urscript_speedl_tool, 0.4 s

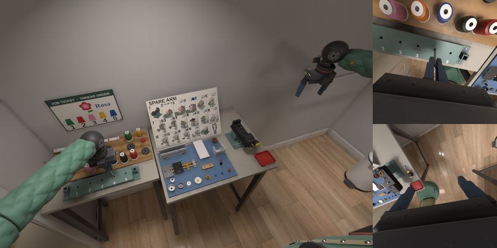R 613 532 715, 0 100 0, 99 0 13, 110. L -374 764 427, 0 100 -1, 95 0 32, 6. Base. Camera 1722, 0 73 69, 100 0 0

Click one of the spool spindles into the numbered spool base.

speedl(in_tool([0.000, 0.001, 0.000, 0.00, 0.00, 0.00]), a=5) # right
rq_move(0) # right
speedl(in_tool([0.000, 0.000, 0.037, -0.01, -0.03, 0.00]), a=5) # left
rq_move(255) # left
set_base([0.000, 0.000, 0.000])
